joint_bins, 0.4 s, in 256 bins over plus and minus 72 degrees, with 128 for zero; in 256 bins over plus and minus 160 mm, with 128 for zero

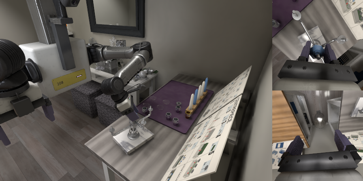R joints 110 57 -87 98 -76 108 -136, 500 -340 332, 0 0 -100, 0 100 0, 94. L joints 99 13 -103 98 -107 95 124, 545 31 156, 38 32 -87, 64 -76 0, 40. Torso joints 357. Base. Camera 905 -400 593, -55 68 -48, 79 62 -2

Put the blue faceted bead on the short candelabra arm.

128 128 128 128 128 128 128 255 128 128 128 128 129 128 127 144 128 128 128 128
